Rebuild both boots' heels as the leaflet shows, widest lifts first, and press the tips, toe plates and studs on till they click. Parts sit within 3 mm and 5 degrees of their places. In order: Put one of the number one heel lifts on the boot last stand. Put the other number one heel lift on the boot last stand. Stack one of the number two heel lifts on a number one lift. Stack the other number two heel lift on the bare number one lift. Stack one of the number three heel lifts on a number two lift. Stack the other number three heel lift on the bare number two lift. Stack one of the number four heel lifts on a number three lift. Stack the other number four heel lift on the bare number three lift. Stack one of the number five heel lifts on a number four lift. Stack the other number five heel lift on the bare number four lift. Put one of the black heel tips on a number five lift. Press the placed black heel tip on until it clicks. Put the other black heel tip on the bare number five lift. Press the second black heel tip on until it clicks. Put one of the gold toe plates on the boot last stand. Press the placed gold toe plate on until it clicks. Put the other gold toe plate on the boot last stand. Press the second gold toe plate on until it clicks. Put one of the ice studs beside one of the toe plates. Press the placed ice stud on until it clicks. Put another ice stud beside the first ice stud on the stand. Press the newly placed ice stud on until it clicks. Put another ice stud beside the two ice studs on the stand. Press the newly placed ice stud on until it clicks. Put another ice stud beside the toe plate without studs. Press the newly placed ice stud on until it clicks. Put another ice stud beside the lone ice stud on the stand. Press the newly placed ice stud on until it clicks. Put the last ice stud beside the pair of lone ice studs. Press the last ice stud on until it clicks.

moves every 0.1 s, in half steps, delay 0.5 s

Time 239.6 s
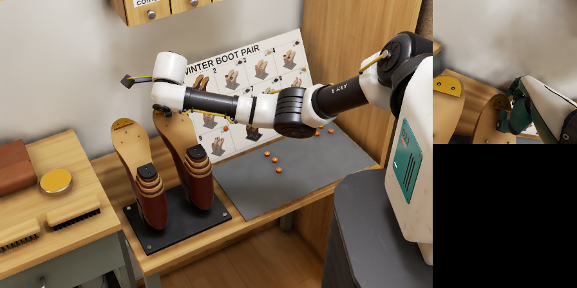C543 R457734539500600500476500597020t516523606i517571608m507544564r490542557l479541552e538699487

Ri500495500l500500501
Ri500495500
Rt500501500i500495500
Rt500502500i501495500
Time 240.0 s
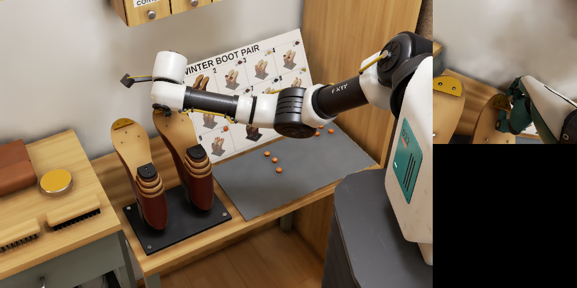C543 R457734539500600500476500597017t517524606i517570608m507543573r490539564l479539557e538699487

Rt500504500i501495500
Rt500504500i501495500
Rt500504500i500495500
Rt500503500i500495500
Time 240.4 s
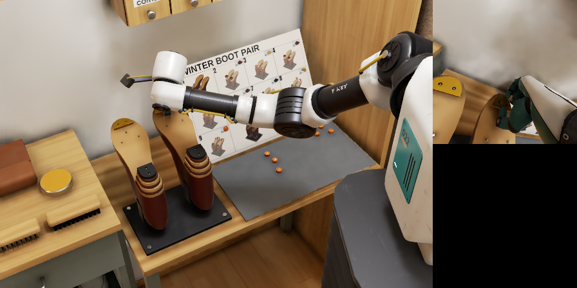C543 R457734539500600500476500597011t518528606i518564608m507543574r490540566l479539560e538699487

Rt500503500i500495500
Rt500503500i501495500
Rt500504500
Rt500504500
